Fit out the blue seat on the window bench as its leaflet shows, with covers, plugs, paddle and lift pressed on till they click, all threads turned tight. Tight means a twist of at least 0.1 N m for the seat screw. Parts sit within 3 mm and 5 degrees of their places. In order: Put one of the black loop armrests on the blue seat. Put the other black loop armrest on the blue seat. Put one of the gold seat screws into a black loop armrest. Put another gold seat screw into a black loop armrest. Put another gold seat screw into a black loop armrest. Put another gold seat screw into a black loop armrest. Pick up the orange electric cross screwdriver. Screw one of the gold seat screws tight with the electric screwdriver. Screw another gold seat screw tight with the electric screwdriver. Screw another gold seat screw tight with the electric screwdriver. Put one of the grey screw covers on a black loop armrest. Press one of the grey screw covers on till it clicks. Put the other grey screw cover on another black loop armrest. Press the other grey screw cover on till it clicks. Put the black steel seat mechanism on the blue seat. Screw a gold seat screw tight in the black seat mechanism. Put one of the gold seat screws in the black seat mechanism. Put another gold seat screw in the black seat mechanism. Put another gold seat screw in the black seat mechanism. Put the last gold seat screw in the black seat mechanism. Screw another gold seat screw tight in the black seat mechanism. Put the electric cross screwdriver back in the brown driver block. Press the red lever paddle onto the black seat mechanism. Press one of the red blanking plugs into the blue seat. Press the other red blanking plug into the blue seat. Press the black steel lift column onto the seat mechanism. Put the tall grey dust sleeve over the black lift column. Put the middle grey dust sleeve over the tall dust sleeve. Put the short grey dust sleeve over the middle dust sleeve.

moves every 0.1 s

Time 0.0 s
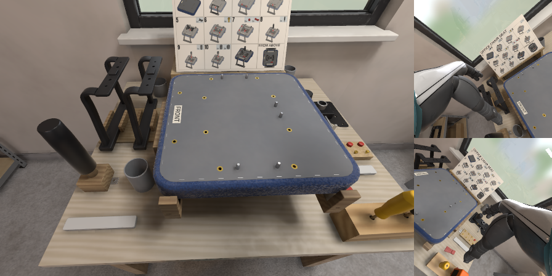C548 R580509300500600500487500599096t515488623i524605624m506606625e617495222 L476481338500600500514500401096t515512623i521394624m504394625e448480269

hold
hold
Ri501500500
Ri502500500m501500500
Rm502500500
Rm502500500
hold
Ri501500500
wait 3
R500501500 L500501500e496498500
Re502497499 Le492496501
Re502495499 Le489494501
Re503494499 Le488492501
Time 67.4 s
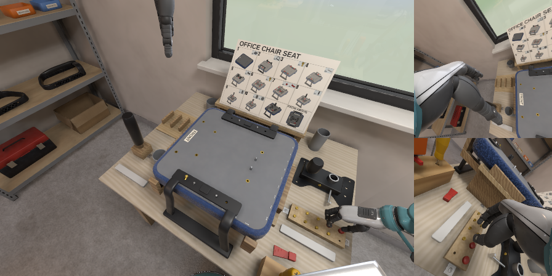C548 R604659295499600501415499553026t515527624i524567626m507567625e612581222 L473536360500600500514500401096t515512623i521394624m504394625e421498289

R512528496
R504518499
R500508500
R499503500499500499500
hold
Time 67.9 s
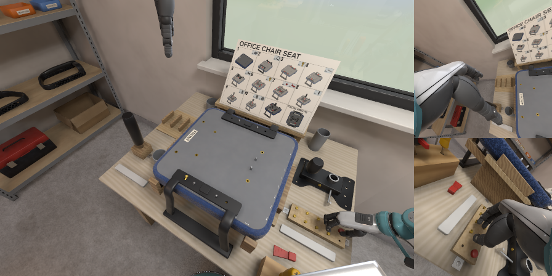C548 R606666294500600500415500553026t515527624i524567626m507567625e610585225 L473536360500600500514500401096t515512623i521394624m504394625e421498289

hold
R498506499t500501500i500498500m500499500
R497512499
R497516499501501500500t501503500i499497500m500499500
R499516500t500502500i500497500m500498500
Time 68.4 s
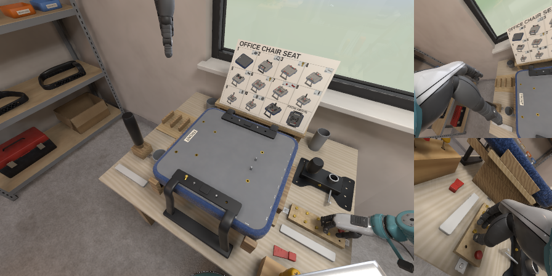C548 R605671294500600500416500554022t515529624i524565626m507566625e608587226 L473536360500600500514500401096t515512623i521394624m504394625e421498288

R500513500t500502500m500499500
R500509500t500502499i500498499m500498499
R500506500t501500500m500499500
R500504500t500501500i500499500m500499500
Rt500501500i500499500
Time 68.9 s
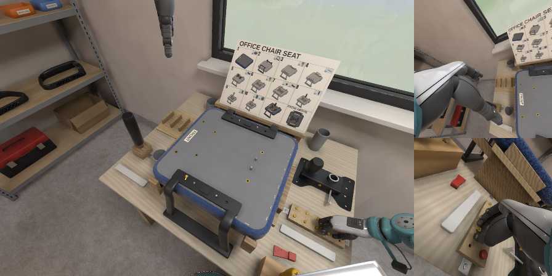C548 R605675294500600501416500554018t515530624i524562625m507564625e606590228 L473536360500600500514500401096t515512623i521394624m504394625e421498289

R500501500
Rm500499500
Rt500499500i500502500
hold
Rt500503500i500496500m500496500
Ri500496500m500496500
Ri500496500m500495500
Rt500503500i500496500m500495500
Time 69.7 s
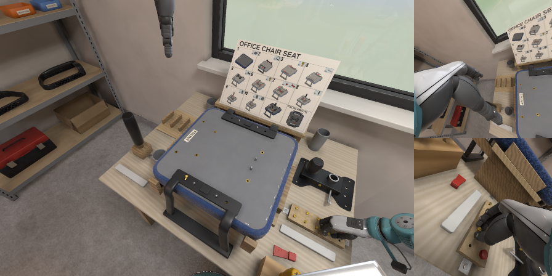C548 R605675294500600501416500554010t515533624i524559625m507559625e606590228 L473536360500600500514500401096t515512623i521394624m504394625e421498289

Ri500496500m500495500
Rt500503500i500495500m500495500
Rt500503500i500495500m500495500
R501500500t500499500i500498500m500499500
Rt500502499m500500499
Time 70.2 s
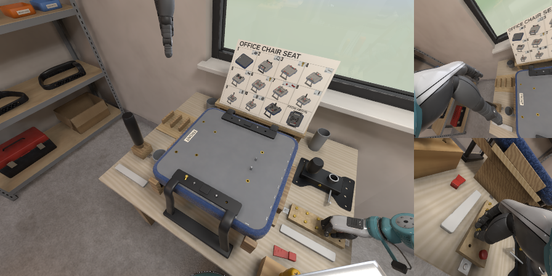C548 R605675294500600501416500554005t515534624i524554626m507554626e606590228 L473536360500600500514500401096t515512623i521394624m504394625e421498289

Ri499500499
hold
R500500500t500503500i499498500m500498500
Ri500498500
hold
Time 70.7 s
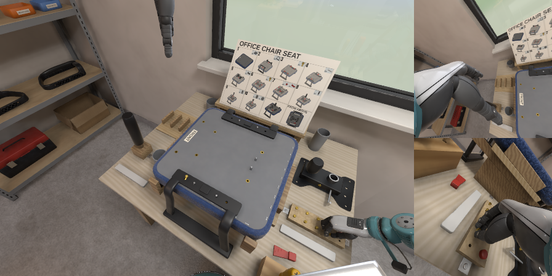C548 R605675294500600501416500554004t515535624i524555626m507554626e606590228 L473536360500600500514500401096t515512623i521394624m504394625e421498289

hold
hold
hold
hold
hold
hold
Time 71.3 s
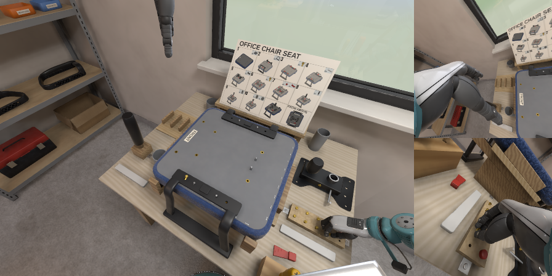C548 R605675294500600501416500554004t515535624i524555626m507554626e606590228 L473536360500600500514500401096t515512623i521394624m504394625e421498289

R500499500
R500497500
R500493500
R500489500
R497480499500499500500
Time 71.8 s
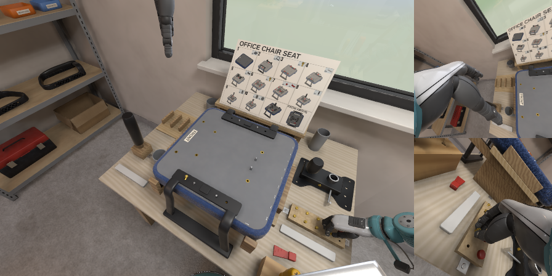C548 R605672294500600501416500554004t515535624i524555626m507554626e607588227 L473536360500600500514500401096t515512623i521394624m504394625e421498289

R493470498500498500500
R485463497500496500500
R474460496500493500500
R466459496500491501500
R463459497499490501500
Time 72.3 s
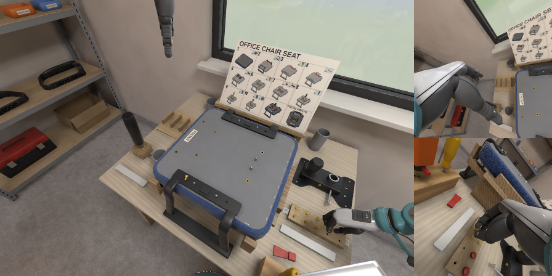C548 R595653293501600501411500545004t515535624i524555626m507554626e612579219 L473536360500600500514500401096t515512623i521394624m504394625e421498289

R461460499499490501500
R460462502500490501500
R459463504500490501500e511488513
R459464505500490501500
R458465507500491501500
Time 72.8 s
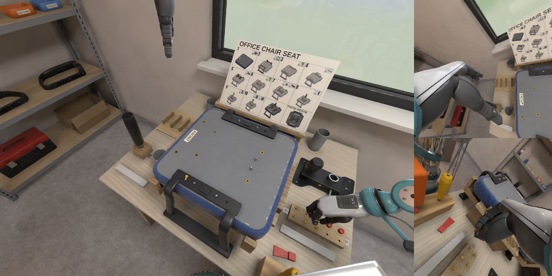C548 R574633294500600500404500528004t515535624i524555626m507554626e618572223 L473537360500600500514500401096t515512623i521394624m504394625e421498289

R456467509500491501500
R455470510500490501500
R454472511500490501500
R453475510500491501500e496506549
R452479510500491501500e482524547
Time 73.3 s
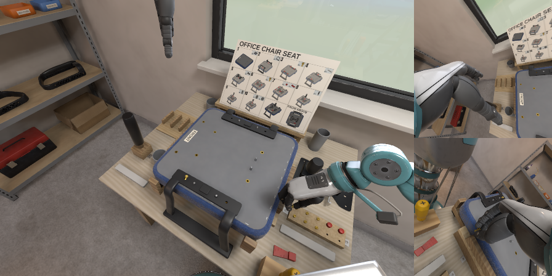C548 R550617299500600500401500512004t515535624i524555626m507554626e621571245 L473537360500600500514500401096t515512623i521394624m504394625e421498289

R450483510500490501500e470535547
R447486510500490501500e462536548
R446492509500491501500e456532546
R445498507500491501500e452528541
R449505504500491500500e454522532
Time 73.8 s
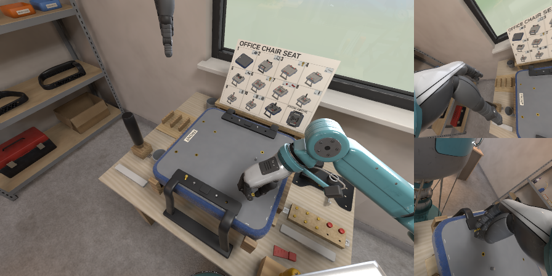C548 R523611303500600500400500494004t515535624i524555626m507554626e601588269 L473536360500600500514500401096t515512623i521394624m504394625e421498288

R458512502500492500500
R471517501501495501500
R486516500
R497511500
R501506500500500500500
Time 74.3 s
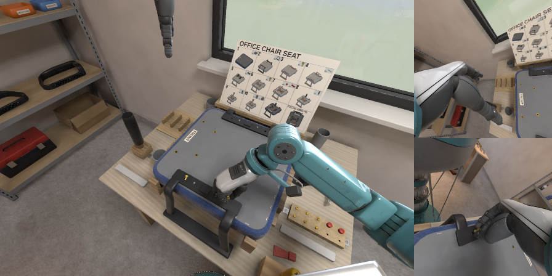C548 R510618304500600500401500486004t515535624i524555626m507554626e589594274 L473536360500600500514500401096t515512623i521394624m504394625e421498289

hold
hold
hold
R500501500
R500503500
R499505500
